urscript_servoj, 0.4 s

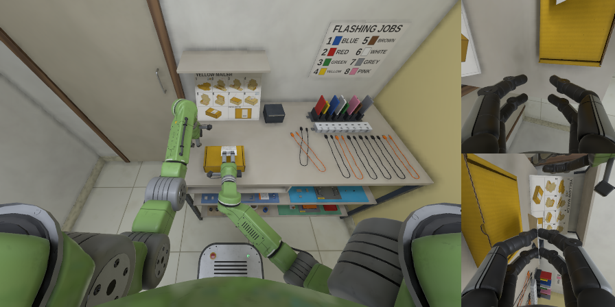R joints -45 -23 26 92 -48 -56 83, 517 8 160, 96 2 -26, 26 0 96, 0, tips 18 -6 146, 18 5 146, -18 6 146, -18 -5 146. L joints -3 10 50 46 37 -114 41, 624 172 147, 24 1 -97, -97 -1 -24, 35, tips 18 26 147, 18 -25 146, -18 -25 146, -18 25 146. Torso joints 807. Base. Head 0 56. Camera 86 -4 802, 57 0 -82, 0 -100 0
servoj([-0.7799, -0.3928, 0.4460, 1.6099, -0.8427, -0.9745, 1.4401]) # right
rq_move(255) # right
set_thumb([0.018, -0.006, 0.146]) # right
set_index([0.018, 0.005, 0.146]) # right
set_middle([-0.018, 0.006, 0.146]) # right
set_ring([-0.018, -0.005, 0.146]) # right
servoj([-0.0509, 0.1750, 0.8748, 0.8059, 0.6371, -1.9902, 0.7150]) # left
rq_move(184) # left
set_thumb([0.018, 0.026, 0.147]) # left
set_index([0.018, -0.025, 0.146]) # left
set_middle([-0.018, -0.025, 0.146]) # left
set_ring([-0.018, 0.025, 0.146]) # left
set_torso([0.807])
set_base([0.000, 0.000, 0.0000])
set_head([0.0002, 0.9781])

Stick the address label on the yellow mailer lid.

servoj([-0.7929, -0.4067, 0.4481, 1.6271, -0.8478, -0.9883, 1.4517]) # right
set_thumb([0.018, 0.005, 0.141]) # right
set_index([0.018, -0.011, 0.138]) # right
set_middle([-0.018, -0.009, 0.138]) # right
set_ring([-0.018, 0.013, 0.137]) # right
servoj([-0.0522, 0.1449, 0.8996, 0.8274, 0.6460, -2.0076, 0.7254]) # left
set_index([0.018, -0.026, 0.146]) # left
set_middle([-0.018, -0.026, 0.147]) # left
set_ring([-0.018, 0.026, 0.146]) # left
set_base([0.003, 0.001, 0.0002])
